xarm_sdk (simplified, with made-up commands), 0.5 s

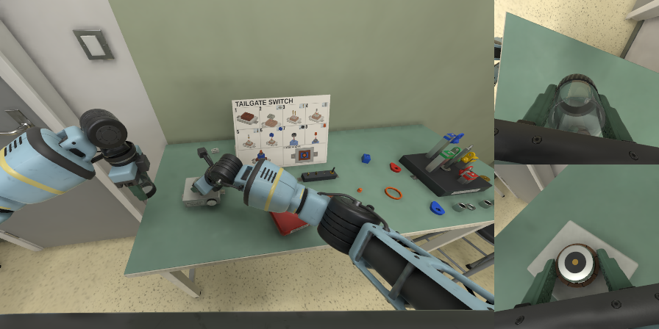R 569 169 70, 38 56 -74, 83 -55 0, 57. L 488 310 150, -1 0 -100, 97 26 -1, 56. Base. Camera 171 -1 564, 71 0 -71, -1 -100 0
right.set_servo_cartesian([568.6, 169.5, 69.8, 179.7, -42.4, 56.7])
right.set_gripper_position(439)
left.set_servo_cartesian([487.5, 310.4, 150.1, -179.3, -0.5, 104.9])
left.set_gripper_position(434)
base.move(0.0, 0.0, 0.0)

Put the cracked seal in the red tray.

right.set_servo_cartesian([568.6, 169.8, 91.9, 179.7, -42.5, 56.5])
right.set_gripper_position(369)
left.set_servo_cartesian([487.6, 310.5, 150.2, -179.3, -0.5, 104.9])
left.set_gripper_position(358)
base.move(-0.1, 0.1, 0.0)
